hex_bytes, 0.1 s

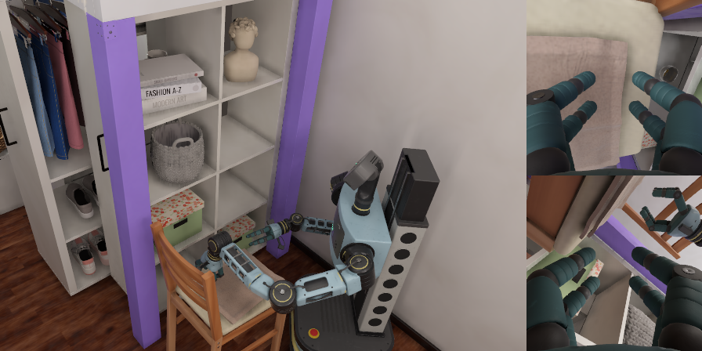R 81 1435 1407, -88 9 -47, 25 -74 -62, 36, tips 18 -27 131, 19 26 131, -19 25 132, -19 -25 132. L -96 1419 1189, -21 97 14, -73 -25 63, 36, tips 19 26 131, 19 -27 131, -19 -28 131, -19 25 131. Camera 1955, 5 61 79, 100 -9 0

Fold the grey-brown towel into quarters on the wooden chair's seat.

7DC8238047C18BF6C3B0980080080080080080080080080080080080078979779A80481873EB03800800800800810802800800800800800800
